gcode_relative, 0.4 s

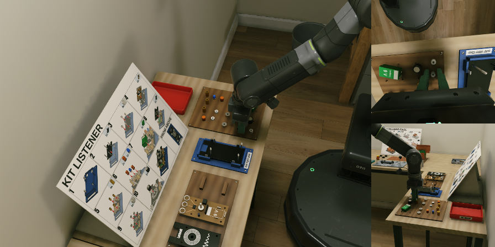R 235 -454 15, 0 0 -100, 99 11 0, 20. Camera 978 -239 995, -55 -31 -78, -41 91 -8

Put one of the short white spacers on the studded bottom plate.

G91 G1 X0.0 Y0.0 Z0.0 A0.0 B0.0 C0.0 S0.0
